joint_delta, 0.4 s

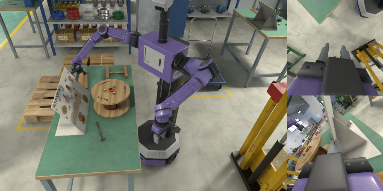R joints 107 72 32 76 51 -74 -79, 554 -398 1016, 55 82 -15, 68 -54 -50, 3. L joints 144 49 17 85 -29 -83 -57, 529 440 1077, 0 0 -100, -100 -2 0, 40. Torso joints 828. Base. Camera 1093 858 1981, -54 -53 -66, -72 69 3

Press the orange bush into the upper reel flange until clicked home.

R537539483560462553476497 B500500500
